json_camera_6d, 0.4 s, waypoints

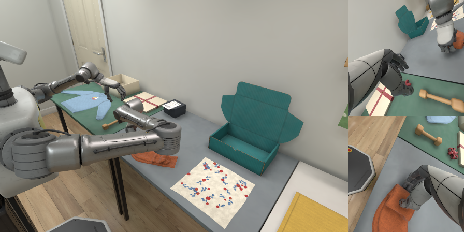R -218 156 1104, 22 96 15, -50 -2 87, 35, tips 14 24 134, 24 75 135, 6 75 135, -11 73 132. L -358 -104 1250, 17 85 50, -99 15 8, 56, tips 13 -14 134, 24 -86 135, 7 -87 135, -11 -87 132. Base. Camera 724, 1 -86 -51
{"right": {"position": [-0.218, 0.156, 1.104], "rotation": [-0.838, 0.269, -0.474, -0.497, -0.017, 0.868], "gripper": 0.035, "thumb": [0.014, 0.024, 0.134], "index": [0.024, 0.075, 0.135], "middle": [0.006, 0.075, 0.135], "ring": [-0.011, 0.073, 0.132]}, "left": {"position": [-0.358, -0.104, 1.250], "rotation": [0.005, 0.510, -0.860, -0.986, 0.145, 0.080], "gripper": 0.056, "thumb": [0.013, -0.014, 0.134], "index": [0.024, -0.086, 0.135], "middle": [0.007, -0.087, 0.135], "ring": [-0.011, -0.087, 0.132]}, "base": [0.000, 0.000, 0.000]}

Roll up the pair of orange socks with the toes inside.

{"right": {"position": [-0.214, 0.160, 1.100], "rotation": [-0.838, 0.268, -0.474, -0.443, 0.172, 0.880], "gripper": 0.024, "thumb": [0.015, 0.030, 0.134], "index": [0.024, 0.069, 0.135], "middle": [0.006, 0.066, 0.135], "ring": [-0.011, 0.063, 0.132]}, "left": {"position": [-0.358, -0.104, 1.250], "rotation": [0.005, 0.510, -0.860, -0.986, 0.146, 0.080], "gripper": 0.056, "thumb": [0.013, -0.014, 0.134], "index": [0.025, -0.087, 0.135], "middle": [0.006, -0.088, 0.135], "ring": [-0.011, -0.088, 0.132]}, "base": [0.000, 0.000, 0.000]}
